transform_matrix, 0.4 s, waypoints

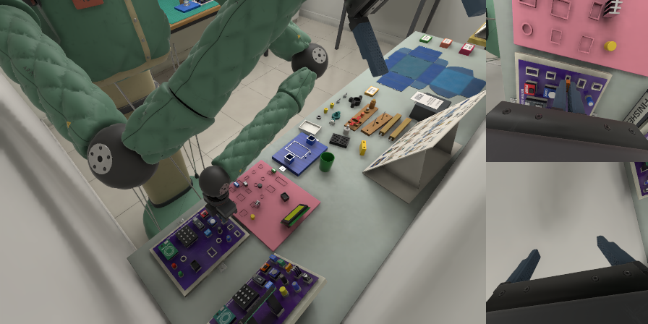R 863 150 1493, 78 -27 -57, -58 4 -81, 110. L 558 1 834, 0 0 -100, 100 10 0, 6. Camera 982 -190 1649, -53 37 -76, 62 78 -6
right matrix: -0.244 -0.582 0.776 0.863 -0.962 0.044 -0.269 0.150 0.122 -0.812 -0.571 1.493; gripper: 0.110
left matrix: -0.095 0.995 0.005 0.558 0.995 0.095 0.003 0.001 0.002 0.005 -1.000 0.834; gripper: 0.006

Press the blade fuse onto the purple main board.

right matrix: -0.243 -0.582 0.776 0.862 -0.962 0.044 -0.269 0.150 0.122 -0.812 -0.571 1.493
left matrix: -0.096 0.995 0.005 0.557 0.995 0.096 0.003 0.002 0.002 0.005 -1.000 0.818; gripper: 0.000
